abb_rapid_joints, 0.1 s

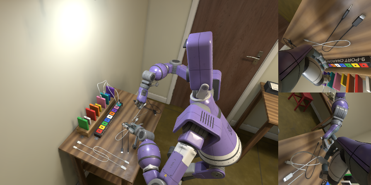R joints 102 46 -75 119 93 -58 -48, 436 -24 184, 31 11 -94, -33 94 0, 4, tips 17 33 106, 18 60 108, 7 45 63, -10 44 56. L joints 46 65 -48 138 19 -39 -92, 461 130 140, 98 -20 -7, 19 61 77, 19, tips 15 -30 124, 24 -64 125, 6 -64 125, -10 -40 66. Torso joints 399. Base. Camera 176 765 1049, 24 -71 -66, -92 -38 8
T_ROB_R: MoveAbsJ [102.1,46.5,-75.4,118.7,93.1,-57.9,-48.3], vmax, fine, tool0;
T_ROB_R: g_MoveTo 4.3;
T_ROB_R: Set_thumb [16.7,33.1,106.0];
T_ROB_R: Set_index [18.3,59.8,108.1];
T_ROB_R: Set_middle [6.6,45.0,62.7];
T_ROB_R: Set_ring [-10.0,43.5,55.8];
T_ROB_L: MoveAbsJ [45.8,65.2,-48.1,138.5,19.5,-39.0,-91.9], vmax, fine, tool0;
T_ROB_L: g_MoveTo 19.5;
T_ROB_L: Set_thumb [15.1,-29.6,124.2];
T_ROB_L: Set_index [24.0,-64.0,125.2];
T_ROB_L: Set_middle [6.1,-64.2,125.0];
T_ROB_L: Set_ring [-10.0,-40.3,66.1];
Set_torso [398.5];
Set_base [0.0,0.0,0.0];

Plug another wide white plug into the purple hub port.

T_ROB_R: MoveAbsJ [104.5,36.7,-79.3,104.8,92.3,-65.9,-44.9], vmax, fine, tool0;
T_ROB_R: g_MoveTo 0.0;
T_ROB_R: Set_thumb [18.5,46.3,98.0];
T_ROB_R: Set_index [21.7,45.2,99.2];
T_ROB_R: Set_middle [6.7,45.0,62.6];
T_ROB_R: Set_ring [-10.0,43.6,55.8];
T_ROB_L: MoveAbsJ [45.6,58.0,-53.6,135.2,8.0,-36.3,-102.1], vmax, fine, tool0;
T_ROB_L: g_MoveTo 19.2;
T_ROB_L: Set_thumb [15.3,-29.6,124.2];
T_ROB_L: Set_middle [6.1,-64.3,125.0];
T_ROB_L: Set_ring [-10.0,-39.9,66.0];
